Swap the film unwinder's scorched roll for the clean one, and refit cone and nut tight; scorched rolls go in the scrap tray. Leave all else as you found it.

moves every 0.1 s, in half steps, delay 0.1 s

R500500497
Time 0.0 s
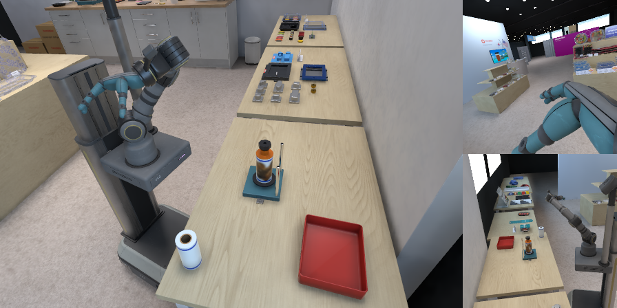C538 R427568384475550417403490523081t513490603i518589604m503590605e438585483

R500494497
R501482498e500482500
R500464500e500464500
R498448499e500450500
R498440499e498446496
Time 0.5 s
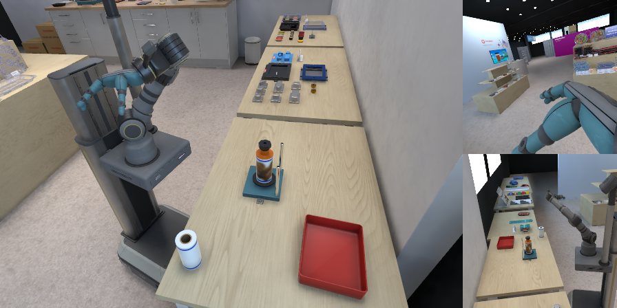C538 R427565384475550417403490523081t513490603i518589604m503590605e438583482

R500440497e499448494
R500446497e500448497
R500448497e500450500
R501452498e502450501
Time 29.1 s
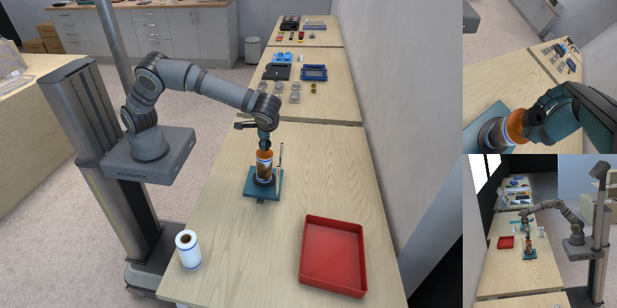C538 R522628427500600500510500600032t513516605i518560606m504561605e448564426

R502498497502396501500
R502498497502424501500
R501498498500456500500
hold
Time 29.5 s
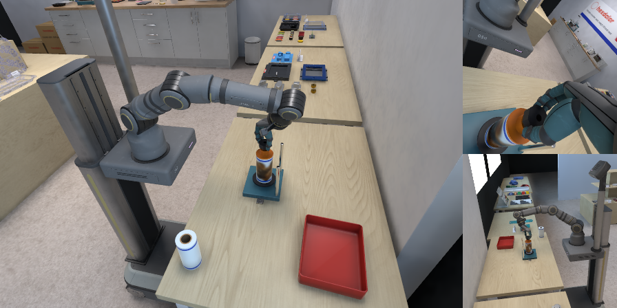C538 R522628426500600500453500588032t513516605i519560606m504561605e461577425

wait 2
Rt500520495i499487497m500491498
Rt500504500i500498500m500498500
R501498498500504500500t500499500i500501500m500501500
R501498498500510500500t500499500i500501500m500501500
R501500498500536500500t500499500i500502500m500502500
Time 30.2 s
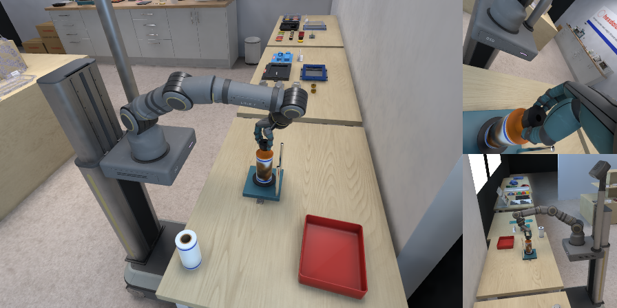C538 R522628427500600500449500586035t513514605i519561606m503562606e462578426

R500500500500564500500t500498500i500502500m500502500
R500498500502596501500t500494499i499507499m500507499
R499498502502614501500t500496499
R500498500500626500500i498505499m500503499
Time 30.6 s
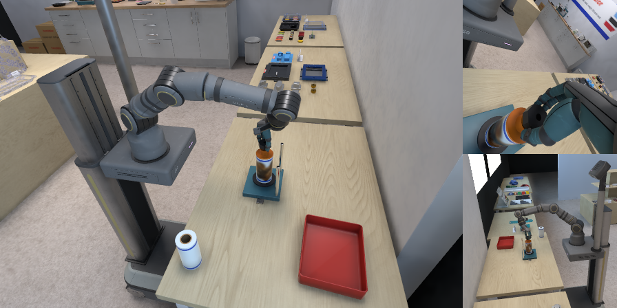C538 R522628427500600500479500598041t513512605i519565606m503566606e456572424

R499498502500628500500t499500500i499501500
R500498500500630500500t500501500
R500500500501628498500
R501500498500628500500i500499500
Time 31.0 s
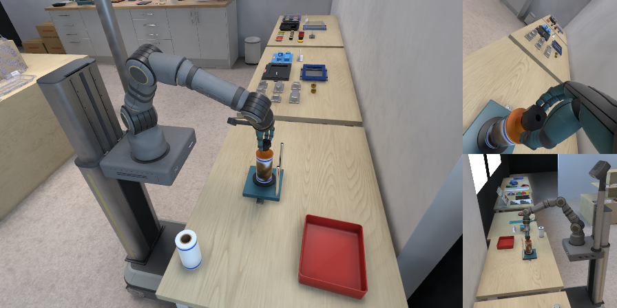C538 R522628427499600500553500585047t513510604i517569605m503569605e441558430

R501500498500626500500
R503500500500616500500
R503500500498602499500
R503500500498592499500
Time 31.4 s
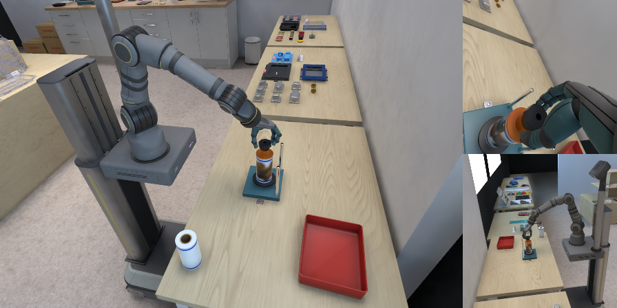C538 R522628427499600500597501525046t513510604i517568605m503569605e431550444

R503498500498584499500
R502498501501580498500
R503498500501576498500
R502498497500584500500
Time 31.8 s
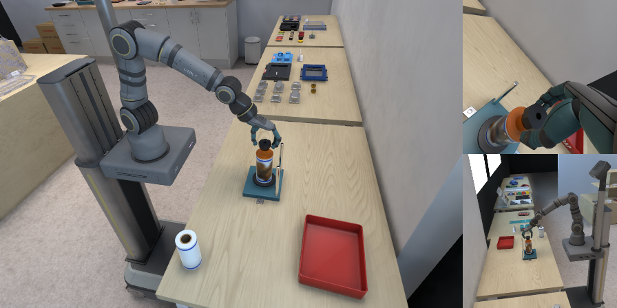C538 R522628427499600500596501473046t513510604i517568605m503569605e428548450

R502498497500592500500
R503498495498604499500
R503498495498614499500
R503500495497624500500
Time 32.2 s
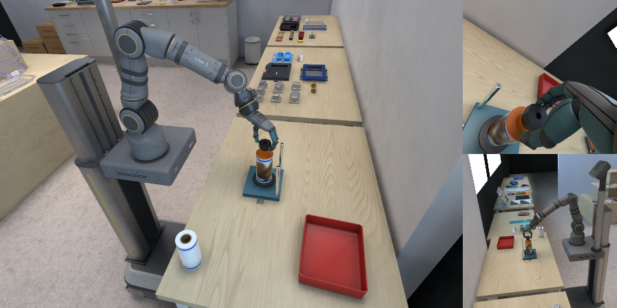C538 R522628427499600501569501428046t513510604i517568605m503569605e431549452

R502500497498628499500
R501500496498630499500
R500500497500630500500
R500500497499630502500
